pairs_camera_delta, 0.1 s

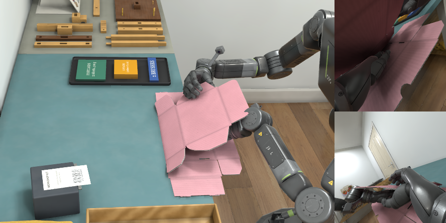R 127 -61 1649, 34 62 -70, -78 -23 -58, 57, tips 15 11 125, 21 83 125, 4 83 126, -13 83 122, -27 87 109. L 111 115 1623, -30 74 60, 88 47 -13, 30, tips 55 -104 74, 27 -143 97, 5 -154 101, -18 -145 98, -40 -124 85. Base. Camera 1722, 5 -83 -55

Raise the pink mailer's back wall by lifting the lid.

R: position x=-29 y=-26 z=-20 rotation rx=+1.5 ry=+5.2 rz=-8.3 grip=-1 thumb thumb_x=+0 thumb_y=+0 thumb_z=+0 index index_x=+0 index_y=+0 index_z=+0 middle middle_x=+0 middle_y=+0 middle_z=+0 ring ring_x=+0 ring_y=-4 ring_z=+0 little little_x=-2 little_y=-8 little_z=+1 | L: position x=+2 y=+10 z=+4 rotation rx=-1.1 ry=+1.7 rz=-3.1 grip=-15 thumb thumb_x=-1 thumb_y=+0 thumb_z=+0 index index_x=+1 index_y=+4 index_z=+4 middle middle_x=-1 middle_y=+14 middle_z=+14 ring ring_x=+0 ring_y=+2 ring_z=+2 little little_x=+0 little_y=-1 little_z=-1 | base forward=+0 left=+0 turn_left=+0.0
